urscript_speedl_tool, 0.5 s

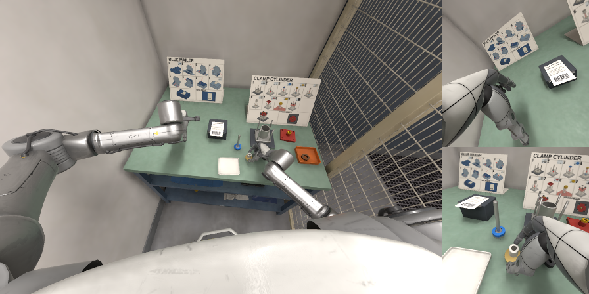R 166 711 446, -49 87 9, 18 0 98, 27, tips 14 20 134, 16 80 135, 7 47 80, -11 44 71. L -173 547 495, 0 100 0, 16 0 -99, 104, tips 9 10 133, 25 -112 135, 6 -113 135, -11 -113 131. Base. Camera 756, 0 82 58, 100 0 0

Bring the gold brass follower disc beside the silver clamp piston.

speedl(in_tool([0.000, 0.000, 0.000, 0.00, 0.00, 0.00]), a=5) # right
rq_move(227) # right
set_thumb([0.003, 0.014, 0.000]) # right
set_index([0.000, -0.013, 0.000]) # right
set_middle([0.000, 0.000, 0.000]) # right
set_ring([0.000, 0.000, 0.000]) # right
speedl(in_tool([0.000, 0.000, 0.000, 0.00, 0.00, 0.00]), a=5) # left
rq_move(0) # left
set_thumb([0.000, 0.000, 0.000]) # left
set_index([0.000, 0.000, 0.000]) # left
set_middle([0.000, 0.000, 0.000]) # left
set_ring([0.000, 0.000, 0.000]) # left
set_base([0.000, 0.000, 0.000])
